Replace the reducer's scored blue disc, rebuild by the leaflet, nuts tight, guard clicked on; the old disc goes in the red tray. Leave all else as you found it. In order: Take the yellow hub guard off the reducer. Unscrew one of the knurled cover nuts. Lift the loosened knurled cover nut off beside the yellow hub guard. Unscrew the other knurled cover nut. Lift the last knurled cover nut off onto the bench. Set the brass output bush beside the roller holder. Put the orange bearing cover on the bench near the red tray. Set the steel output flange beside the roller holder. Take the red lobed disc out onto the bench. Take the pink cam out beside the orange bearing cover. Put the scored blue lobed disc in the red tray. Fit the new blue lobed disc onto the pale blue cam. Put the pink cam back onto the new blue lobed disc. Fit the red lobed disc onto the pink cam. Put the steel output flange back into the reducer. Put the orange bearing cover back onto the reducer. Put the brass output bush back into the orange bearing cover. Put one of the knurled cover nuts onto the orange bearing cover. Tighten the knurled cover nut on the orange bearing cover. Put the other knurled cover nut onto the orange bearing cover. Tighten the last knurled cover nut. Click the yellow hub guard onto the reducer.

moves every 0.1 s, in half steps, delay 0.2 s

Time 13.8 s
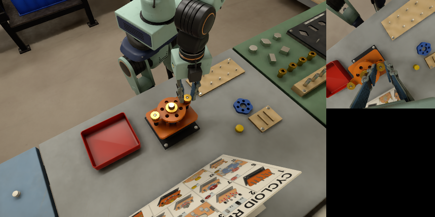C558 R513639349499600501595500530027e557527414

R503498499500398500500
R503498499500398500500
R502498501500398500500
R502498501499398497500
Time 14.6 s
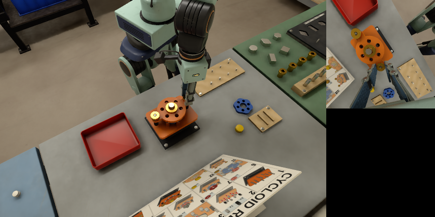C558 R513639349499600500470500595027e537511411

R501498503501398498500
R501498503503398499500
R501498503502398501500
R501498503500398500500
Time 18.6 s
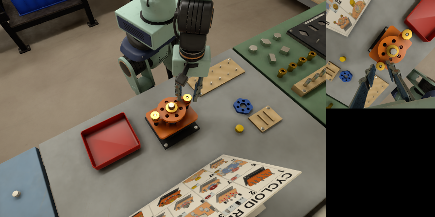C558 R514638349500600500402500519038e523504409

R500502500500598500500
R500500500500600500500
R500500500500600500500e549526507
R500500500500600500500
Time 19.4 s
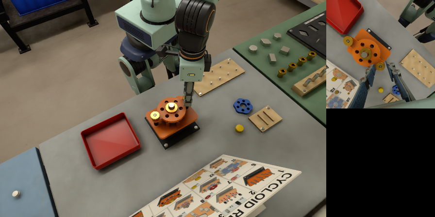C558 R514638349499600500516500599038e543514413

R500500500500592500500
R500500500500558500500
R500500500500518500500
hold
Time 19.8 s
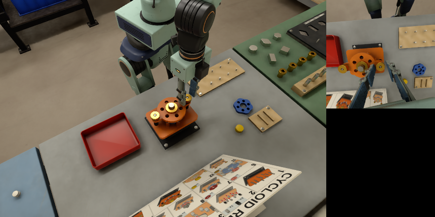C558 R514638349500600500582500557038e553523414

hold
hold
hold
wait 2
R499500502500492500462
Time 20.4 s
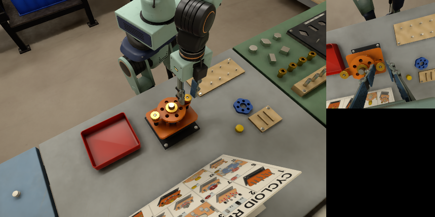C558 R514638349500600500584500554039e553523414

R499500502500478500500
R500500500500444500500
R500500500500410500500e465470496
R502500501500394500500
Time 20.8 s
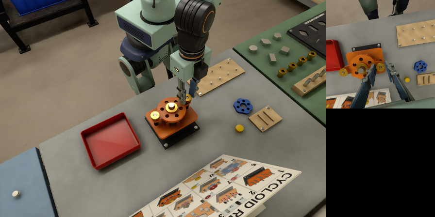C558 R513638349500600500576500565029e552522414

R502500501500390500500
R502500501500392500500
R503500502500392500500
R503500502500392500500
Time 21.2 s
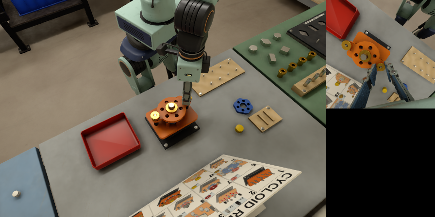C558 R513638349499600500506500600028e543515413

R502500504500390500500e451472493
R502500504501392498500
R502500504501392498500
R501500505500392500500
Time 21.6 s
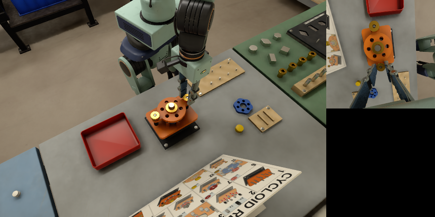C558 R513638349499600500431500572028e532508411

R501500505502390501500
R500500504502390501500e467490493
R500500504502390501500
R499500506502390501500
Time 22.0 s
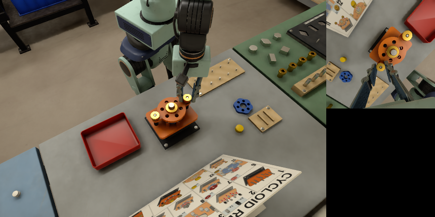C558 R514638349500600499401500488028e521503409

R497498505502392501500
R497498505501390503500
R497498505501392503500
R495498504501390503500
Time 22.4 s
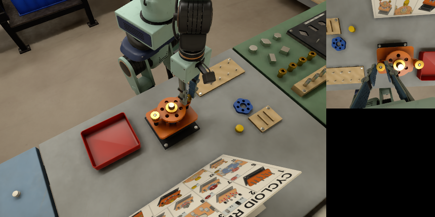C558 R514638349501600500434500425028e515502408

R496498502499392502500
R495498501499390502500
R495498501499390502500e486498501
R495498501499390502500
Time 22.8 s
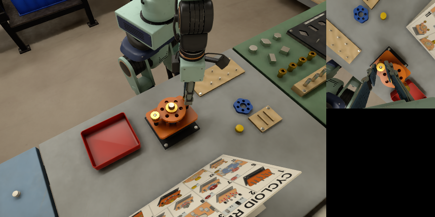C558 R514638349500600501511501401028e510501406

R496498500499394502500
R496498500499392502500
R496498500497398501500
R497498498497436501500
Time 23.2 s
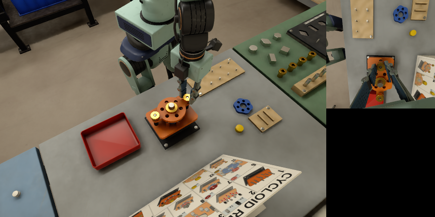C558 R514638349500600501581501441028e506501406

R497498498499478502500
hold
hold
R497498498500508500510
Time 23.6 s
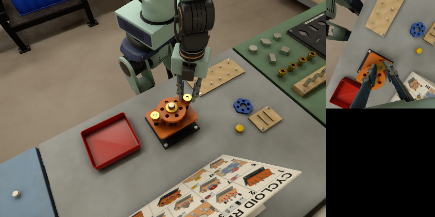C558 R514638350500600500597500476028e504500405

R497498498500522500500
R498500499500558500500
R500500500500592500500
R502500501500606500500
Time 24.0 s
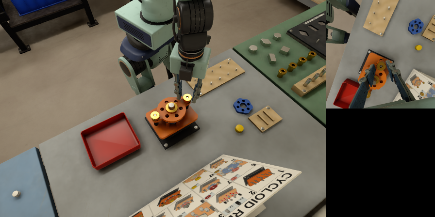C558 R513638349500600500593500464038e504500405

R502500501500608500500
R500500500500608500500e525502505
R500502500500606500500
R500502500501606498500
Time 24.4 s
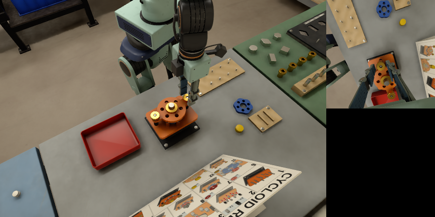C558 R513638349500600500538500407038e507501406

R500500500501608498500
R500500500500610500500
R502500501500610500500e531506506
R502500501501608498500
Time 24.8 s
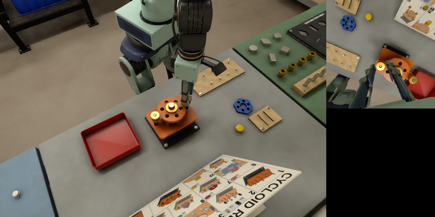C558 R513638349500600500458500409038e512501407

R500500500501608498500
R498500499500608500500
R500500500500606500500e537512508
R502500501500606500500
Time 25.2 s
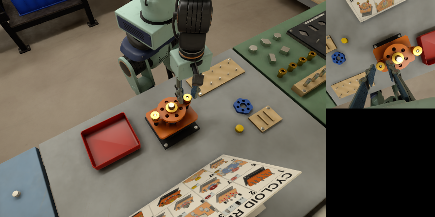C558 R513638349500600500404500471038e518502408

R500502500500606500500
R500502500501608498500
R500500500501608498500e544520507
R500500500500608500500
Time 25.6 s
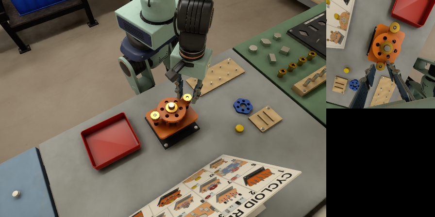C558 R513638349500600500419500559038e528506410

R500500500500608500500
R499500502500608500500
R500500500500608500500e554534506
R502502501501608498500
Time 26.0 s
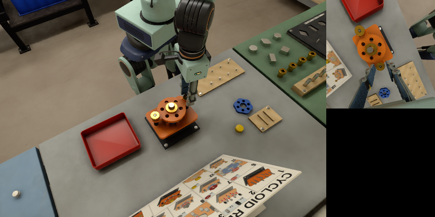C558 R513638349500600500479500598038e536510412

R500502500501606498500
R498500499500606500500e553544505
R500500500500600500500
R502500501500562500500
